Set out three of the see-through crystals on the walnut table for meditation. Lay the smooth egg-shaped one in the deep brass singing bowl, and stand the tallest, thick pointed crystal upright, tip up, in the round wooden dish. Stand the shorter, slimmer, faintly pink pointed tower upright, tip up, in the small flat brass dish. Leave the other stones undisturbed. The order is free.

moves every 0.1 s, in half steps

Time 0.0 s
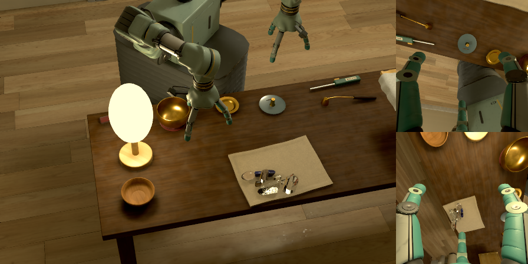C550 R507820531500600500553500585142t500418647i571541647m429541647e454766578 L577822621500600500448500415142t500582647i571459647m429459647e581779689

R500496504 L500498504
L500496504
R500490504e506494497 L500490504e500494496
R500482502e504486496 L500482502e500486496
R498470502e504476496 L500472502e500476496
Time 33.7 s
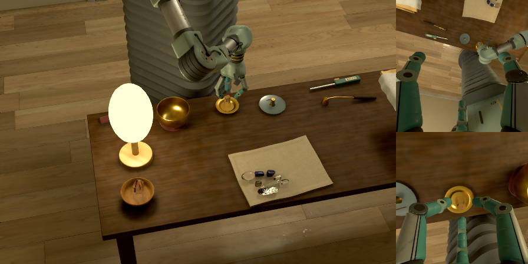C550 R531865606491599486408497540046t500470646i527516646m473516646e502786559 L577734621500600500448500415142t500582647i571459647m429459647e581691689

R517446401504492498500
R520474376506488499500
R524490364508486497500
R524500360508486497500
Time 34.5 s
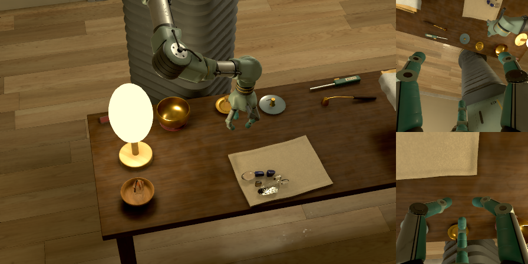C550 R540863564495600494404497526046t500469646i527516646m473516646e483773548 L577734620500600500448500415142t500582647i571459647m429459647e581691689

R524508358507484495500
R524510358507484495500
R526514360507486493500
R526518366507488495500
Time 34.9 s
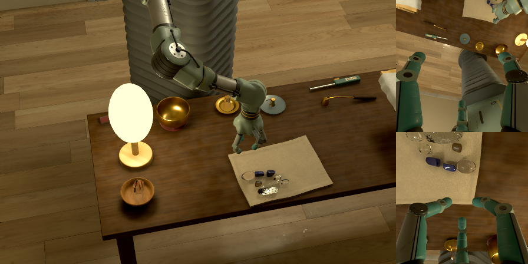C550 R544866542498600498402498518046t500469646i527516646m473516646e483773548 L577734620500600500448500415142t500582647i571459647m429459647e581691689

R522524376505488494500
R517528401
R512530429
R505522460
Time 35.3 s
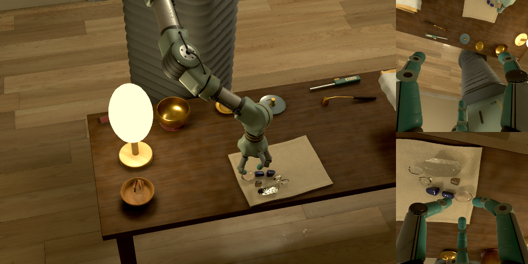C550 R547871526499600501401499514046t500469646i527516646m473516646e490777551 L577734620500600500448500415142t500582647i571459647m429459647e581691689

hold
hold
hold
hold
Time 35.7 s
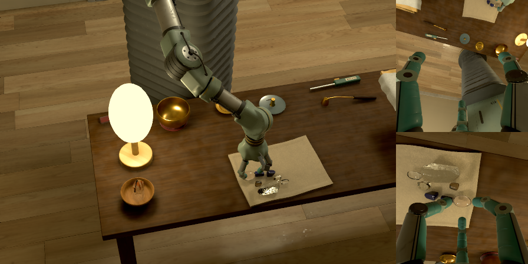C550 R547872524500600500401500513046t500469646i527516646m473516646e491778552 L577734621500600500448500415142t500582647i571459647m429459647e581691690

hold
R500510504
R498524504
R498536504
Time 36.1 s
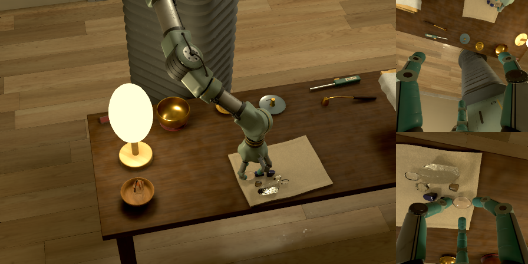C550 R547874524500600500401500514046t500469646i527516646m473516646e492780553 L577734620500600500448500415142t500582647i571459647m429459647e581691689

R497540506500502500500
R500538504
R498532504
R498520504
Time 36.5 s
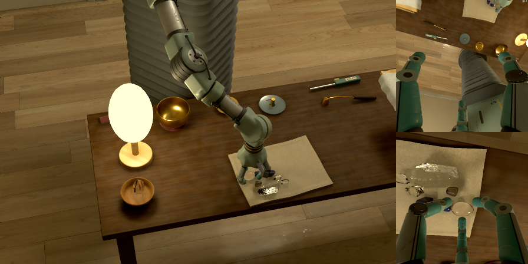C550 R547881524500600500401500514046t500469646i527516646m473516646e495784556 L577734620500600500448500415142t500582647i571459647m429459647e581691689

hold
hold
hold
hold
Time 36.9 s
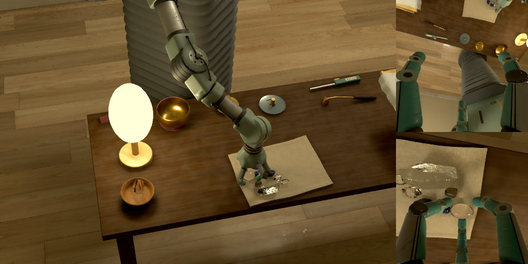C550 R547882524500600500401500514046t500469646i527516646m473516646e496786556 L577734620500600500448500415142t500582647i571459647m429459647e581691689

hold
hold
R499492506
hold
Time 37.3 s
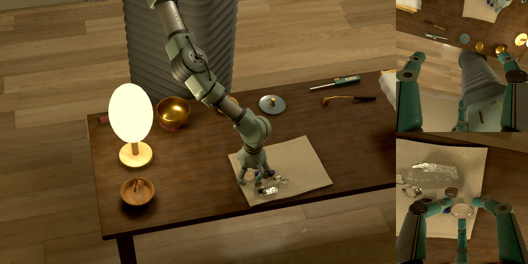C550 R547882524500600500401500514046t500469646i527516646m473516646e496785556 L577734620500600500448500415142t500582647i571459647m429459647e581691689

hold
hold
hold
Rt500508500i493496500m507496500
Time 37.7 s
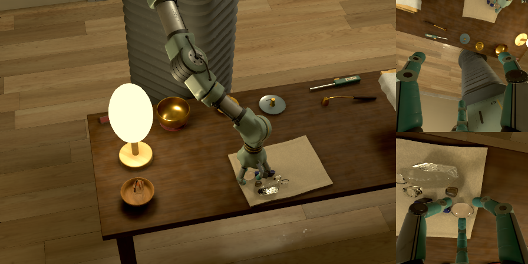C550 R547881524500600500401500514045t500470646i527516646m474516646e495785556 L577734620500600500448500415142t500582647i571459647m429459647e581691689

Rt500501500i498499500m502498500
Rt500505499i493496498m507496498
Rt500505500i496497500m504497500
Rt500504500
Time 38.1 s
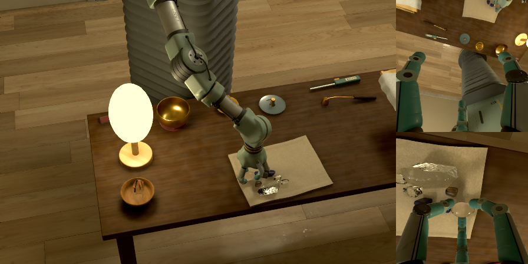C550 R547881524500600500401500514033t500475647i521512646m478513647e495785556 L577734620500600500448500415142t500582647i571459647m429459647e581691689

Rt500499500i500499500m501499500
Rt500502498i496498498m506496497
Rt500506497i491496496m510494495
R498486504t500508497m510494495
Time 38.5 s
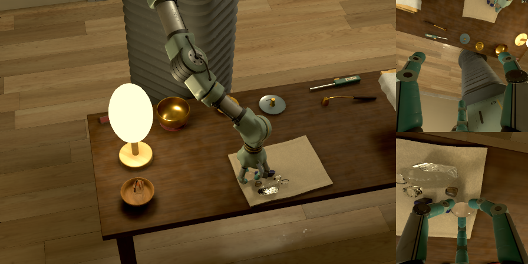C550 R547881524500600500401500514031t500475646i520511646m479512646e495785556 L577734620500600500448500415142t500582647i571459647m429459647e581691689

R497466506i491497496
R486440515498502502500
R468418531498506504500t500506498
R445414554497510506500i492497497
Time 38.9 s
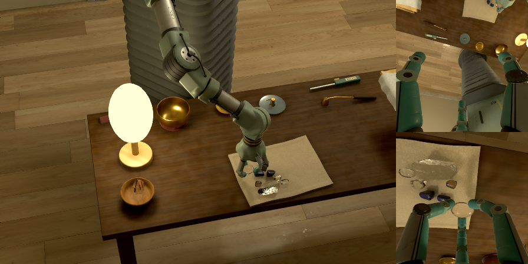C550 R545873527499600499401499516031t500476646i520511645m479512646e490780552 L577734620500600500448500415142t500582647i571459647m429459647e581691689

R421424575495514507500
R405442592495518509500
R396460601493520511500
R393474606493520511500
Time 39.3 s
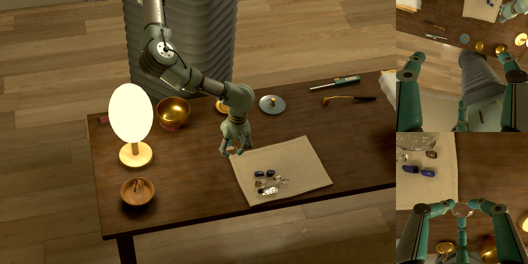C550 R530864540494600496403495525031t500476646i520511645m479512646e474770546 L577734621500600500448500415142t500582647i571459647m429459647e581691689

R391482608493520511500
R391486608493520511500
R391488606493520511500
R389488606493520511500
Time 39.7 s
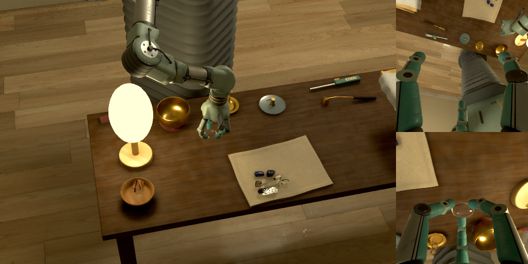C550 R512862557487599492407491536031t500476646i520511645m479512646e462768545 L577734620500600500448500415142t500582647i571459647m429459647e581691689

R389488606493520511500e460498501
R391488606493520511500
R391490606491518511500i492498497m510494495
R393494604491518511500
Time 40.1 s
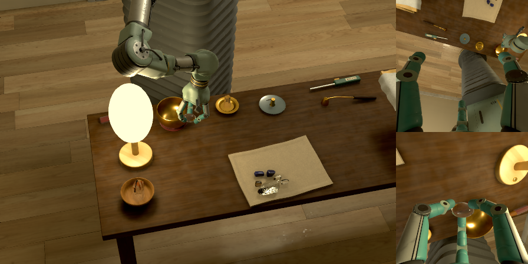C550 R495861573481597489412488546031t500476646i519511645m479512646e456769545 L577734620500600500448500415142t500582647i571459647m429459647e581691689

R394498602491516509500
R405506592493514507500e497528508
R427516572e526512501
R450520551e557490493
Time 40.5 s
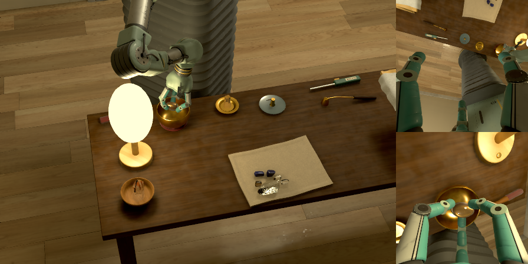C550 R480863586477596487416487553031t500476646i519511645m479512646e455773546 L577734621500600500448500415142t500582647i571459647m429459647e581691689

R473514527500502502500e553484492
R486506513e535486494
hold
hold
